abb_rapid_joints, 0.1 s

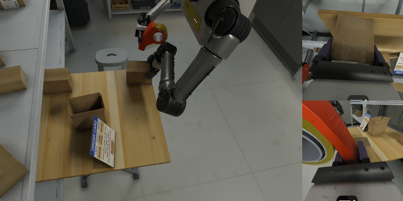R joints -23 49 -22 118 140 -43 58, 261 -173 283, 23 97 2, 96 -23 13, 30. L joints 32 16 -99 120 -1 -98 89, 253 -27 186, 49 -9 -86, 19 98 0, 88. Torso joints 234. Base. Camera 485 826 1079, -18 -57 -80, -98 21 7
T_ROB_R: MoveAbsJ [-23.5,49.0,-21.6,118.3,140.0,-43.4,58.3], vmax, fine, tool0;
T_ROB_R: g_MoveTo 29.9;
T_ROB_L: MoveAbsJ [32.2,16.2,-99.1,119.6,-0.8,-97.9,89.1], vmax, fine, tool0;
T_ROB_L: g_MoveTo 88.0;
Set_torso [233.9];
Set_base [0.0,0.0,0.0];

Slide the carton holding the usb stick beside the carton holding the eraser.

T_ROB_R: MoveAbsJ [-23.4,49.1,-21.7,118.3,140.1,-43.4,58.5], vmax, fine, tool0;
T_ROB_R: g_MoveTo 0.0;
T_ROB_L: MoveAbsJ [32.3,16.2,-99.0,119.6,-0.8,-97.8,89.1], vmax, fine, tool0;
T_ROB_L: g_MoveTo 84.6;
